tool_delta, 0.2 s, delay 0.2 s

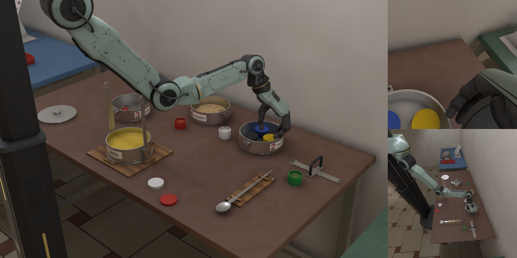R 259 901 1592, -20 98 8, 93 21 -29, 38, tips 19 27 149, 27 83 150, 5 85 150, -16 84 145. Base. Camera 999, -1 49 87, 100 2 0

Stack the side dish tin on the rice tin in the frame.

R485501503511521568488t501508499i500494499m500495500r500496500 B500500500
